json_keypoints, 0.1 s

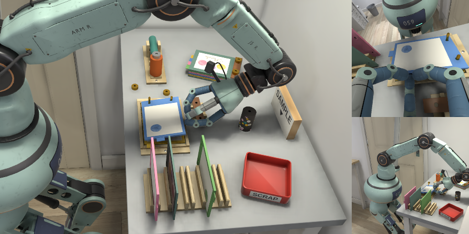R 373 0 857, -84 -10 -54, 32 71 -63, 9, tips 0 -12 132, 11 7 132, -11 5 146. Base. Camera 199 -667 1558, 15 68 -72, 99 -14 7
{"arm": {"points": [473.3, 11.4, 921.2, 368.2, -10.3, 865.7, 377.4, 9.9, 847.7], "thumb": [0.0, -12.3, 132.2], "index": [10.6, 6.6, 132.5], "middle": [-11.1, 4.8, 145.8]}, "base": [0.0, 0.0, 0.000]}

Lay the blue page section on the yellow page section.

{"arm": {"points": [475.9, 8.9, 944.2, 373.7, -12.6, 883.4, 383.5, 7.1, 866.4], "thumb": [0.0, -12.3, 132.1], "index": [10.9, 6.1, 132.5], "middle": [-10.5, 5.5, 145.3]}, "base": [-0.1, 0.0, 0.000]}
